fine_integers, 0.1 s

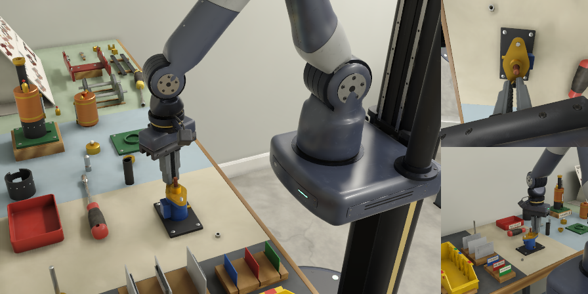R 430 -32 948, -1 0 -100, 93 37 0, 9. Base. Camera 667 758 1519, -35 -78 -52, -91 40 0
42996,-3151,94777,-17649,-25935,46,915,0,0,0

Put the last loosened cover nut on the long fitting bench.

42991,-3180,94825,-11412,-29225,70,14,-11,-1,0
